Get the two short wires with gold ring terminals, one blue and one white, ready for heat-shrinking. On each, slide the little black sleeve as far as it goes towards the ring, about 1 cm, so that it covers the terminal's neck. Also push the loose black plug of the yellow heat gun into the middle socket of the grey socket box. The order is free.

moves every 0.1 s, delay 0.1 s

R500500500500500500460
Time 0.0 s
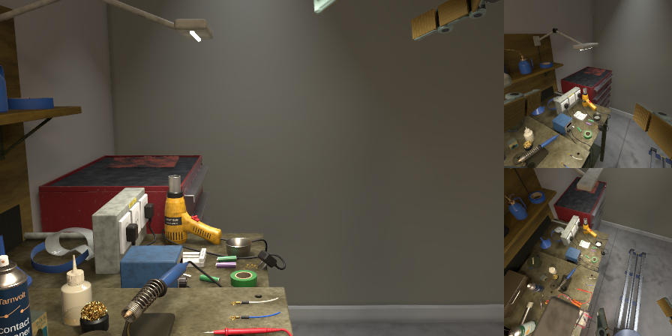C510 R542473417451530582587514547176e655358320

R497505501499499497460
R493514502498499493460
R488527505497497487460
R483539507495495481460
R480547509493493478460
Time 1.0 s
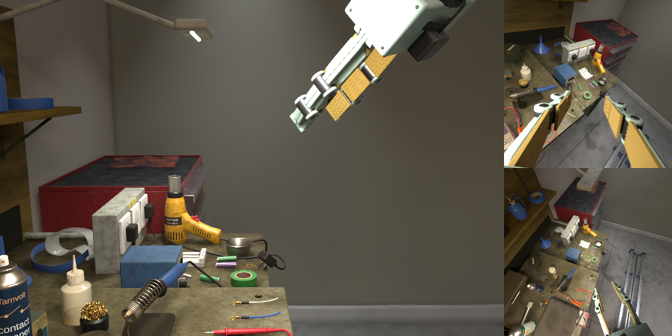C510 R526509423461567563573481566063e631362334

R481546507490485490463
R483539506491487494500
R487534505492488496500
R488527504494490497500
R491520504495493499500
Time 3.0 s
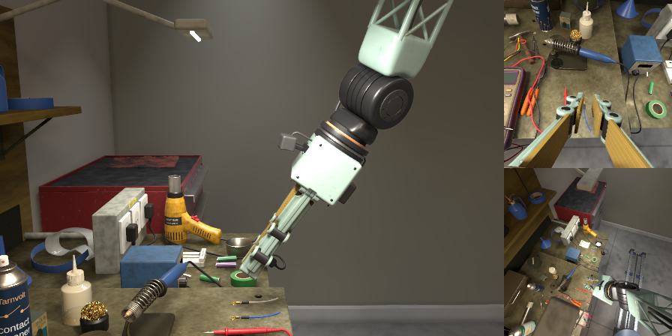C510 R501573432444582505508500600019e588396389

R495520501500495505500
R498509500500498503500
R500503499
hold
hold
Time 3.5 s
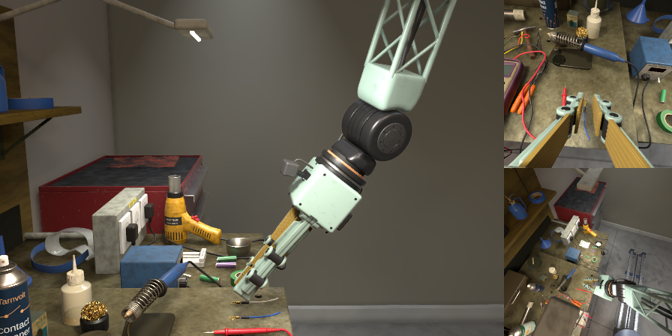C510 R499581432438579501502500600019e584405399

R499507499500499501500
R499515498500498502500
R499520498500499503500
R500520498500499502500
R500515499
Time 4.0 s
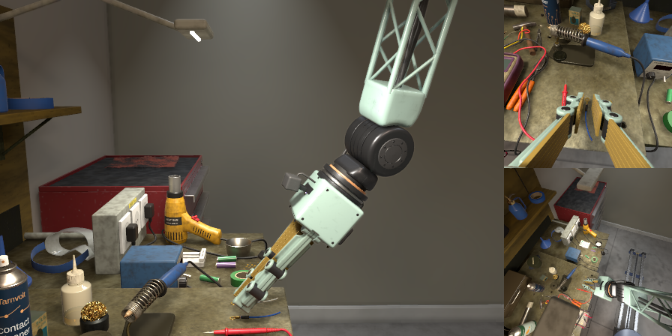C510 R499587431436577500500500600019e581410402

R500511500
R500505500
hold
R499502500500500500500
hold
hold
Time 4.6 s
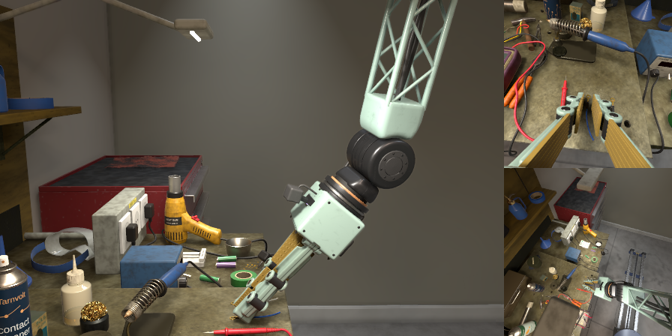C510 R499591431436577500499500600019e579414405

R499502500500500500491
R499502500500500500491
R499502500500500500491
R499501500500500500489
R500501500
hold
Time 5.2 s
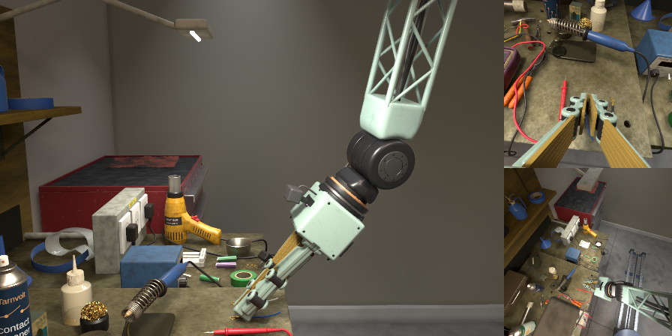C510 R499591432436577500499500600005e579414405

hold
hold
R500500499500500499500
R498499499500500494500
R497497499500500489500
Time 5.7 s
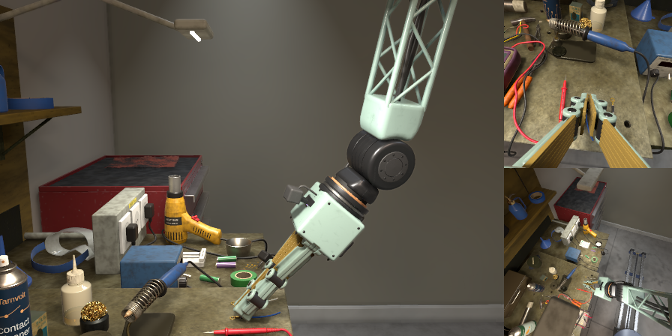C510 R499591432436577500499500600004e579414405

R497496499501500488500
R497497500501500490500
R497497500501500491500
R498497501501500491500
R497498500501500492500
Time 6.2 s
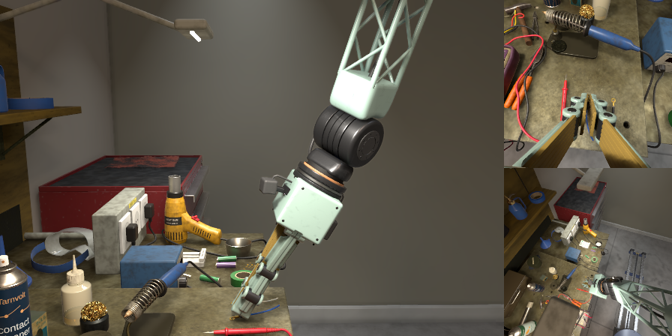C510 R497589431451587499499501600004e577409397

R497499500501501493500
R496498500500501493500
R497498499500500493500
R497500501501500493500
R496501500501500493500
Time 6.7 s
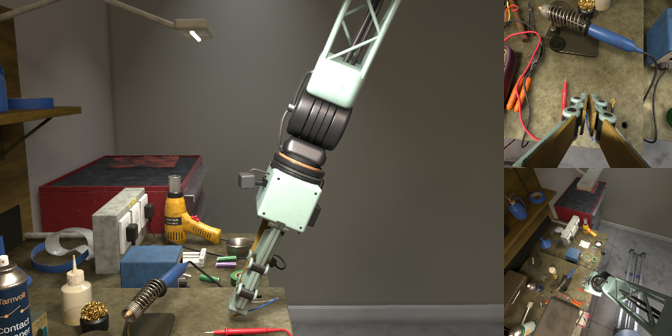C510 R495588431465594499499500600004e573409392

R495501500500500493500
R495502500500500495500
R495503501
R495503500
R496503499501500501500
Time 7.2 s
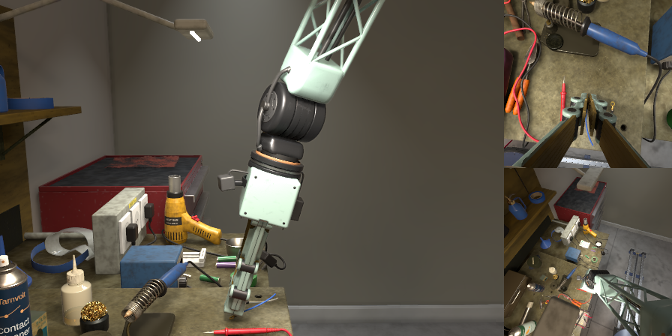C510 R493589431473596499499500600004e569411391

R498503499500500504500
R500502499500500506500
R502502500499500507500
R503502500499500507500
R503502501499500507500
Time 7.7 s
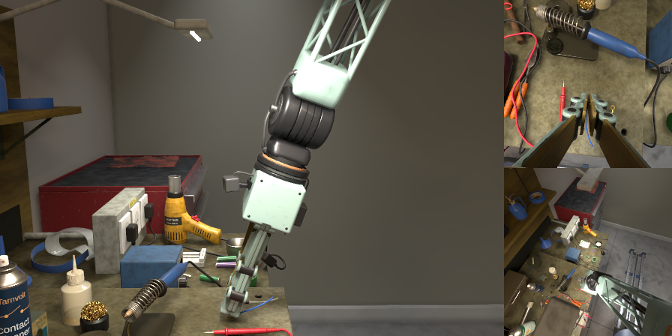C510 R492589431465594500499499600004e571410391

R502502500499500506500
R502502500499500506500
R503502500500500506500
R503502500500500507500
R502502499499500507500
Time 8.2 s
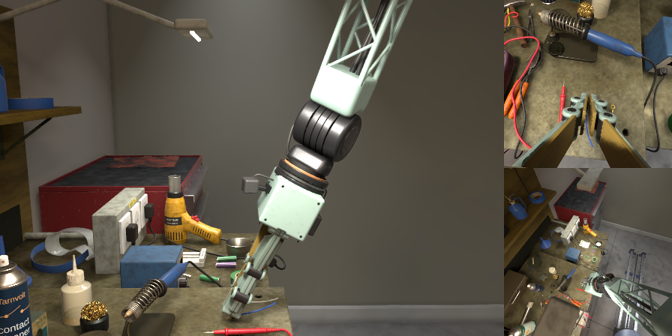C510 R493590431454589500499500600004e574410395

R502502500499500509500
R502503500499500511500
R502502502500500508500
hold
hold
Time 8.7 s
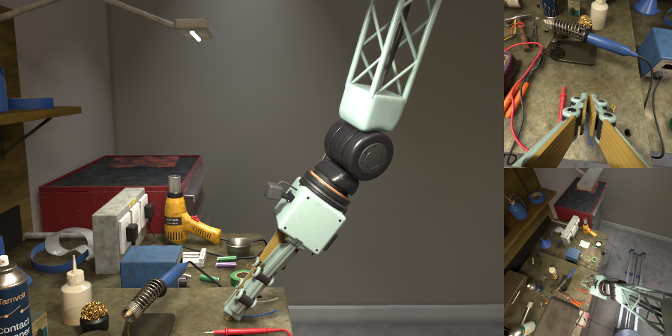C510 R494591432440580500499499600004e576413401

R501501500500500500512
hold
hold
hold
R499500499
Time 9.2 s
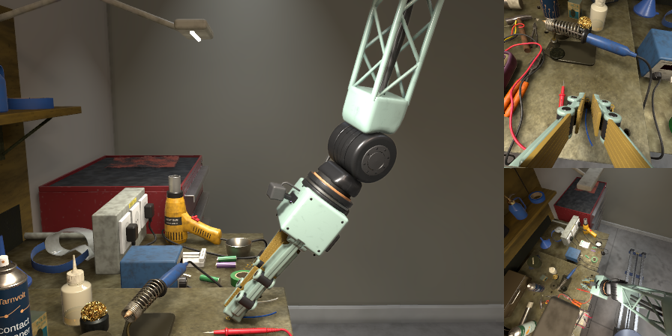C510 R494591432440580500499500600018e576413402

R500494501
R501487505501501501500
R506485518501501503500
R509490530501501505500
R509502531499501504500
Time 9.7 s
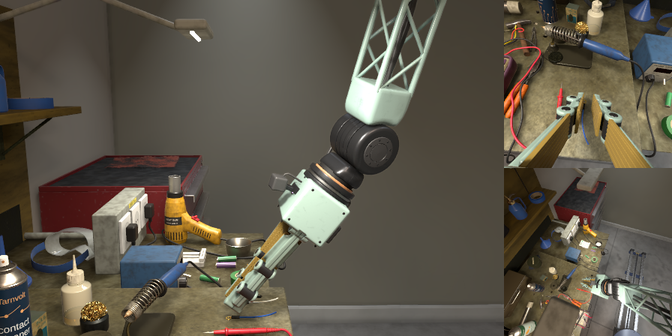C510 R495586435439579502500498600018e579411402

R507511522499501503500
R503515513499501501500
R501512506
R500507501
hold
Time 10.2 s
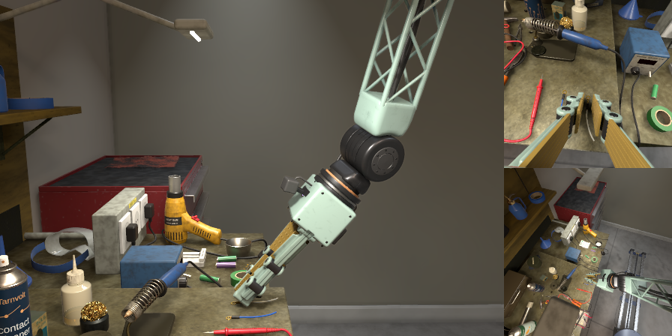C510 R498590445436576501501500600018e582416411

hold
R500502500500501499491
R500502500500501500491
R500502500500500500491
R500501500500500500493
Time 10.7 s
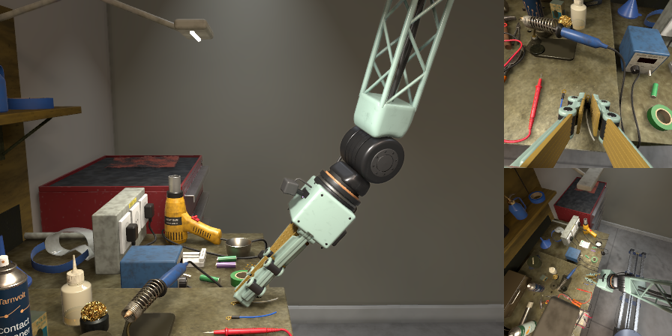C510 R498591445436576502502500600008e582417411

hold
hold
hold
hold
R499500499500500497500
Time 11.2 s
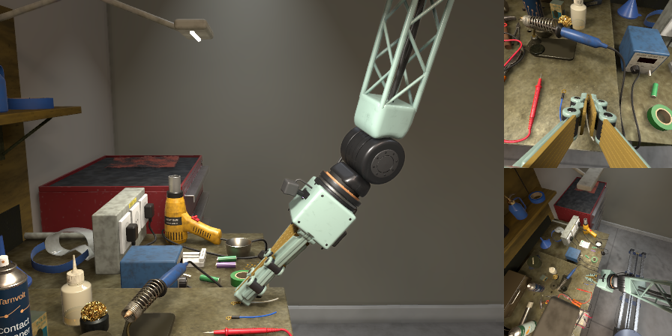C510 R498591445435576502502500600004e582417411

R498498499500500492500
R497496498500500489500
R497496499501500490500
R497497501501500491500
R497497500500500491500
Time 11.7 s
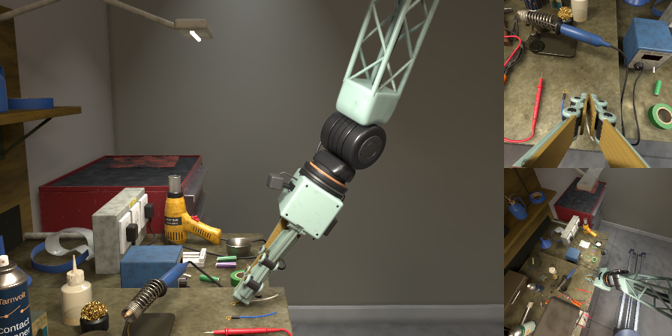C510 R498590445446584501502500600004e580413406

R497497501500500491500
R498498500500500491500
R497499500501501492500
R496499500501500493500
R497498500501500493500
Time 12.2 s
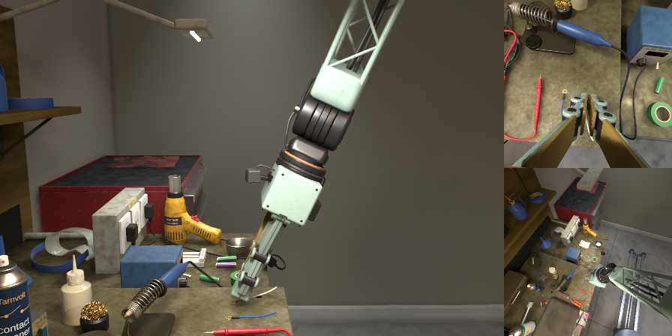C510 R496589445460592500502501600004e577412401

R496500500500500492500
R495502500500500492500
R495503502501501494500
R495502501
R495502499
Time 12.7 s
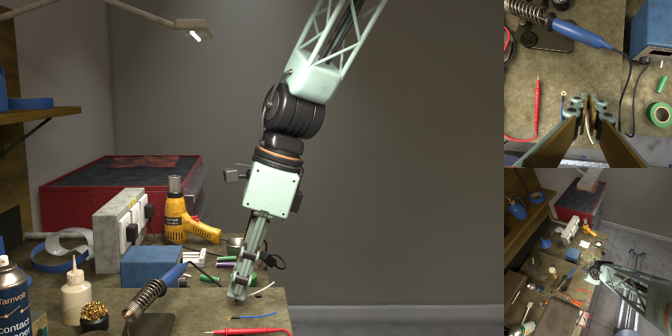C510 R494589445472596501502500600004e572414398

R495503499
R496502499500500503500
R499502500499500506500
R501502500499499508500
R503501500500500509500
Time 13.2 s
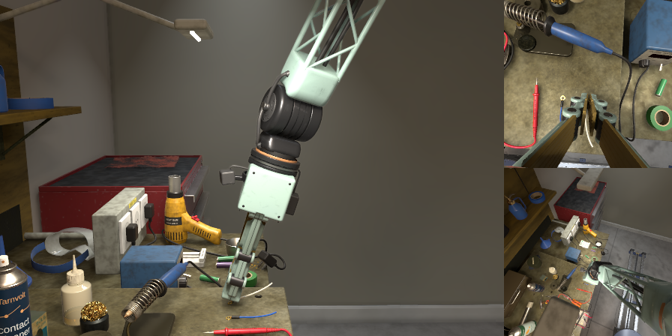C510 R492589445469595501503499600004e571414398

R503501500500500508500
R503501501500500507500
R502502501499500507500
R502501500499500508500
R503501500500500508500
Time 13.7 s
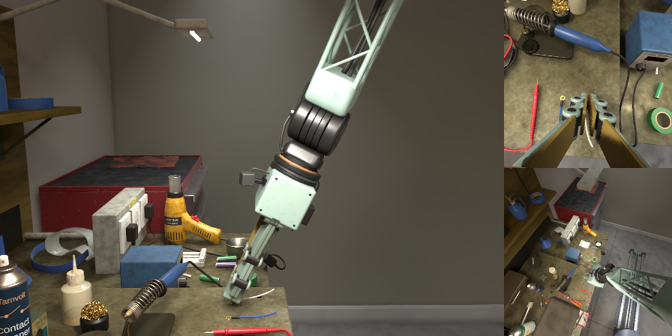C510 R493590445456590501503500600004e575414401

R502502500500499509500
R502502500500499511500
R502502501500500509500
R501501501500500505500
hold
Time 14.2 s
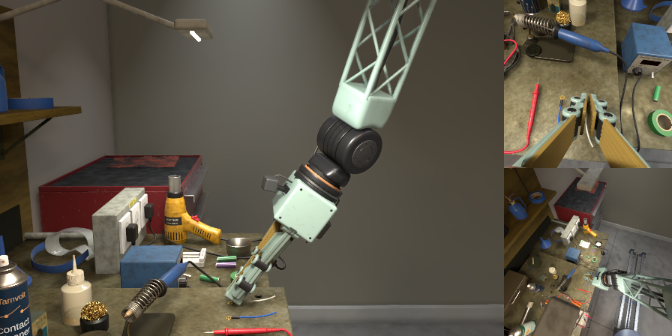C510 R494590445441581502502499600004e579415407

hold
R500500500499500500540
R500500500499500500540
R500500500500500500540
R500500500500500500540
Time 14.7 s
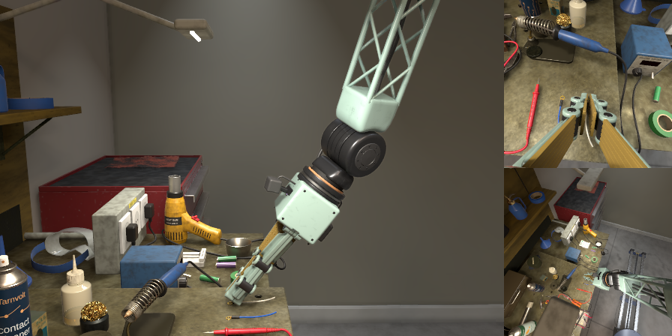C510 R494591445440580501502500600008e579416408

R500501500500500500531
hold
hold
hold
R500501500
R500493501
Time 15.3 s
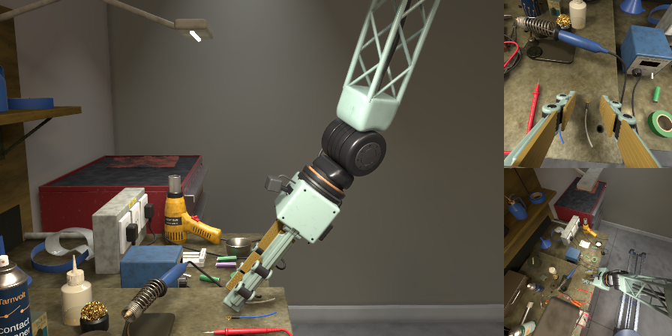C510 R494590445440580501502500600052e579416408

R501484504
R505477514501498498500
R508475525501496497500
R509478533500495496500
R510484535500494496500
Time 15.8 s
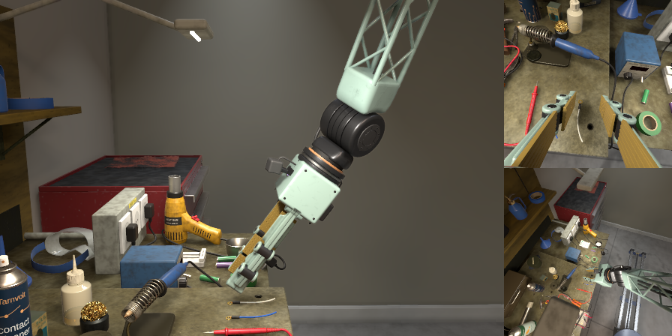C510 R496582451442581501499499600052e585411406

R510489538501493495500
R512490542502492495500
R513491547502491495500
R515494550502491494500
R515496553502491494500
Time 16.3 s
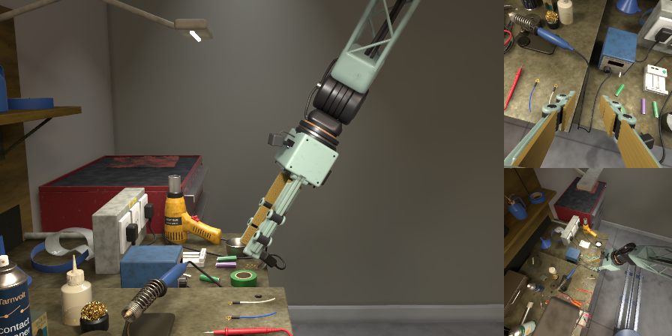C510 R502575473450586494485499599052e591413415

R515500553503491494500
R515504554503491494500
R514507552503491494500
R512512551503491495500
R510521545503492495500
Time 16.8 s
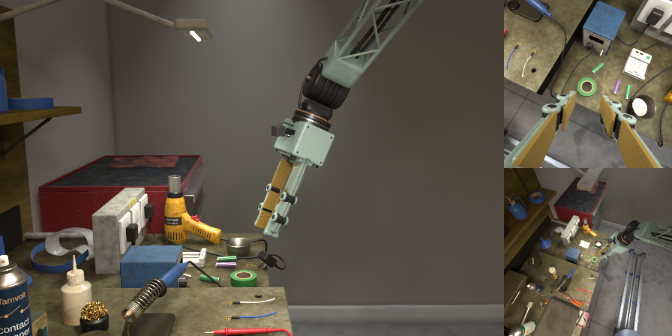C510 R511575501463592488467499594052e594428430

R507526536503493496500
R502525521503495498500
R500520508
R498510501
R499504499
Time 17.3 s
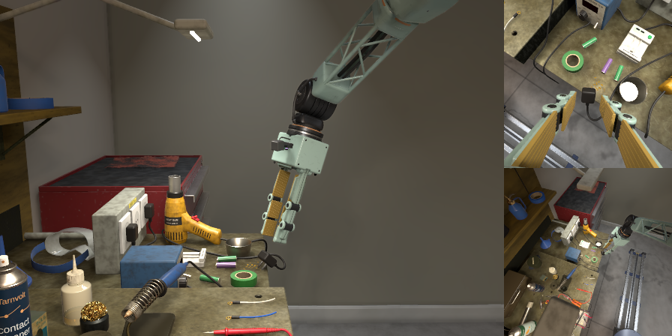C510 R515586518470594485456500590052e592446442

hold
hold
R497507499502499498500
R495514499503498496500
R494522498503497495500
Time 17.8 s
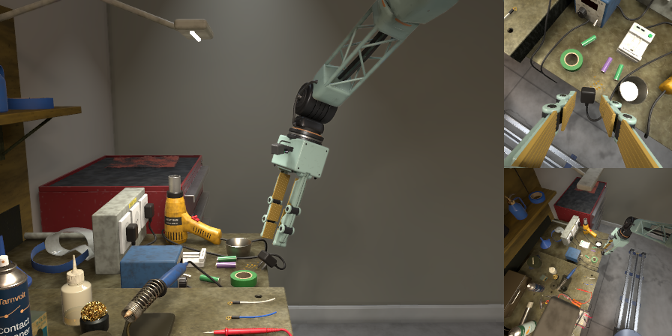C510 R515587518471595488456498590052e591446441

R495524498502497495500
R496521498501498496500
R498515499
R500506500
hold
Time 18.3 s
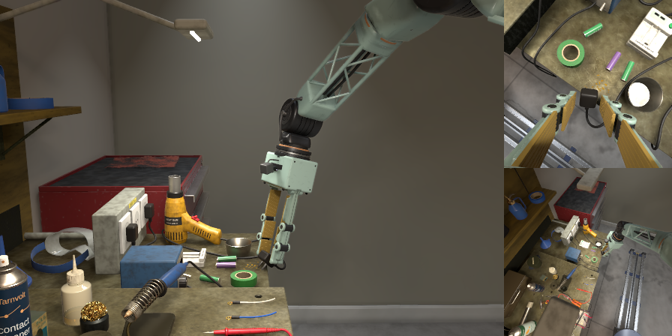C510 R513598517478597489453500588052e585454442

hold
hold
R499500500500500500460
R499500500500500500460
R500500500500500500460
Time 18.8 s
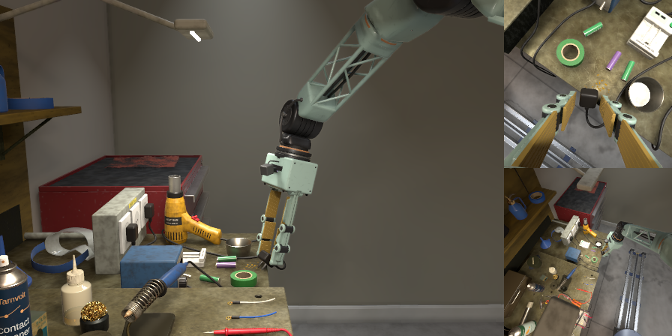C510 R512599517478597489453499588052e585454442

R500500500500500500460
R500500500500500500461
hold
R500499500
R500494500
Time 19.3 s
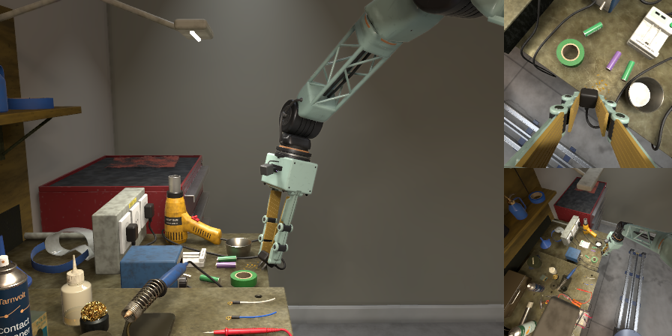C510 R512599517478597489453499588035e585454442

R501486500
R503478501
R503474502
R503477502
R503485501
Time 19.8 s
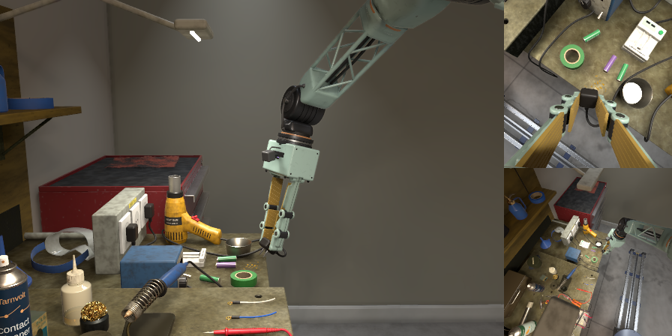C510 R513589517478597489453499588035e587448440

R502493501
hold
hold
hold
R494494503501501502500
